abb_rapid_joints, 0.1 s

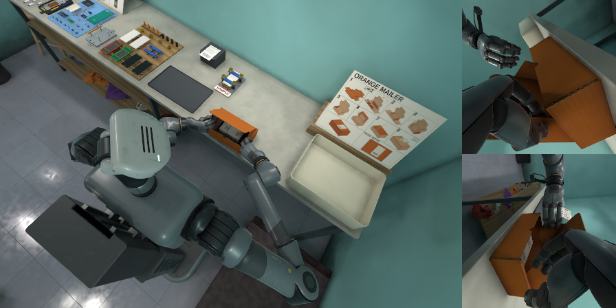R joints -1 74 -25 143 46 -27 -40, 478 -139 915, 72 9 -69, -1 99 12, 33, tips 17 22 123, 26 71 125, 6 72 125, -15 72 121. L joints -10 46 -32 127 25 0 -76, 522 113 899, 99 -12 -9, 11 99 -10, 0, tips 17 -40 122, 24 -55 123, 6 -56 124, -13 -56 121. Torso joints 615. Base. Camera 4 -237 1775, 41 17 -89, 55 -83 10
T_ROB_R: MoveAbsJ [-1.3,74.0,-25.5,142.6,46.3,-26.6,-40.0], vmax, fine, tool0;
T_ROB_R: g_MoveTo 33.3;
T_ROB_R: Set_thumb [16.8,21.7,123.5];
T_ROB_R: Set_index [25.8,71.5,124.9];
T_ROB_R: Set_middle [5.6,71.6,124.6];
T_ROB_R: Set_ring [-14.8,71.9,120.9];
T_ROB_L: MoveAbsJ [-10.1,46.1,-32.1,126.9,24.6,-0.5,-76.0], vmax, fine, tool0;
T_ROB_L: g_MoveTo 0.0;
T_ROB_L: Set_thumb [16.7,-39.8,122.1];
T_ROB_L: Set_index [24.2,-54.8,123.4];
T_ROB_L: Set_middle [5.6,-55.9,123.6];
T_ROB_L: Set_ring [-13.4,-56.2,121.2];
Set_torso [614.8];
Set_base [0.0,0.0,0.0];

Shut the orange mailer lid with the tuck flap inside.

T_ROB_R: MoveAbsJ [-0.4,80.7,-16.8,143.3,59.9,-29.5,-35.1], vmax, fine, tool0;
T_ROB_R: g_MoveTo 38.9;
T_ROB_R: Set_thumb [16.8,19.2,123.5];
T_ROB_R: Set_index [25.7,74.3,124.9];
T_ROB_R: Set_middle [5.6,74.5,124.5];
T_ROB_R: Set_ring [-14.8,74.4,120.9];
T_ROB_L: MoveAbsJ [-10.1,46.1,-32.1,126.9,24.7,-0.4,-75.9], vmax, fine, tool0;
T_ROB_L: Set_thumb [18.5,-48.1,119.0];
T_ROB_L: Set_index [24.2,-51.0,121.8];
T_ROB_L: Set_middle [5.6,-54.7,123.0];
T_ROB_L: Set_ring [-13.4,-53.1,120.3];
